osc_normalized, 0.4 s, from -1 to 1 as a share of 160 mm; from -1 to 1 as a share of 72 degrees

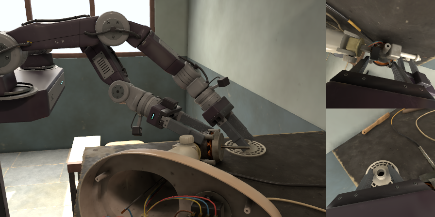R 710 -288 20, 58 -44 -68, -60 -80 0, 52. L 565 -337 73, 76 -57 -32, 55 82 -14, 77. Camera 331 -1040 374, 17 94 -30, 98 -18 0

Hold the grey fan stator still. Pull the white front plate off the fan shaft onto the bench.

[-0.065, -0.067, 0.332, 0.004, 0.033, 0.007, 0.06, 0.005, -0.002, -0.001, 0.008, 0.009, 0.005, -0.22]
